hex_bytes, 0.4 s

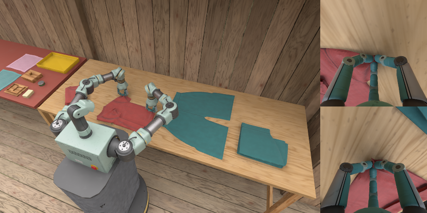R -94 1214 1068, 0 100 0, -36 0 -93, 5, tips 0 -12 143, 9 5 142, -8 3 141. L -345 1215 1260, 0 100 -1, 22 1 98, 4, tips 0 11 142, 8 -5 142, -8 -4 141. Base. Camera 1226, -2 74 67, 100 3 0

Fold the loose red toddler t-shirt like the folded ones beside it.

7F5801816800800800E798007B482A8628398397A98358367FD800817800800800EB780084382886B7BA84778F7B9849800800800
